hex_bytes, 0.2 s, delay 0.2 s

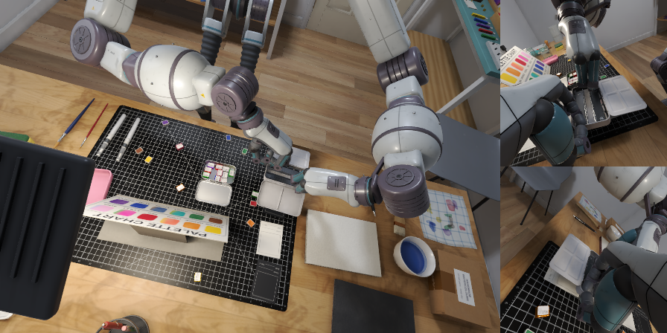R 153 605 332, 1 98 -21, 95 -7 -29, 0, tips 24 50 132, 27 67 136, 9 56 78. L 259 601 269, -5 97 22, 99 8 -12, 0, tips 24 -50 132, 28 -66 136, 9 -56 79. Base. Camera 654, 15 87 47, 99 -17 0

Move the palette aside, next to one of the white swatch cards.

828805893800800800FFD8008008008008008008008008007E081A890800800800FFF800800800800800800800800800800800800
